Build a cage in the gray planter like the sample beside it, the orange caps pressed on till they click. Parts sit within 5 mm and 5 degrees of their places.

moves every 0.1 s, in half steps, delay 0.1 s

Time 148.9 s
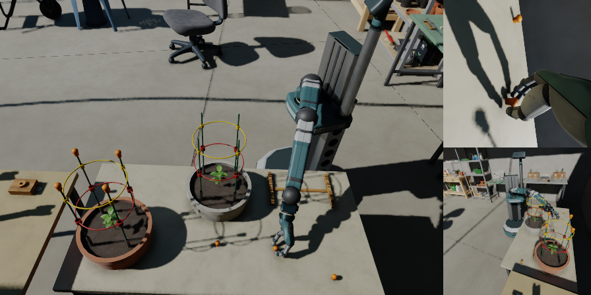C546 R562813409450585483533500406021t515529625i524564626m507566625e598727520

Rt500505500i500494500m500495500
Rt500500499i500499500m500495500
Rt501505498i499497499m499498499
Rt501512497i499495498m499497498
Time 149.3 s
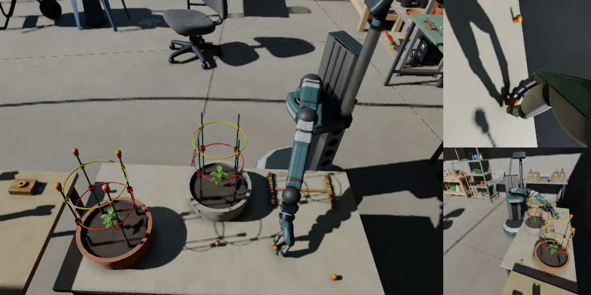C546 R562813409450585483533500406015t515530625i524560626m507561626e598727520

Rt502518495i498492497m499495497
Rt502518495i499492497m500494497
R500496502i498490497m500493497
R500474500
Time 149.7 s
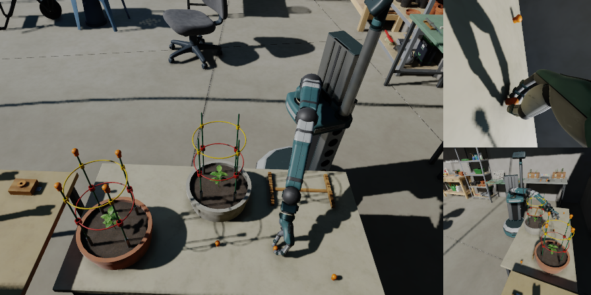C546 R562813409450585483533500406012t515533624i524559626m506561625e598727520

R500452500
R500440500
R500446502
R500464500
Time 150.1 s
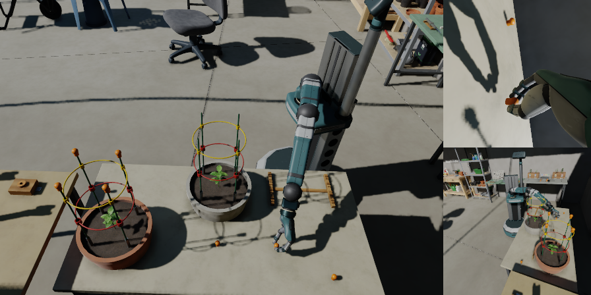C546 R562805409450585482533500406012t515533625i524559626m506560625e598721521

R500484500
hold
hold
hold
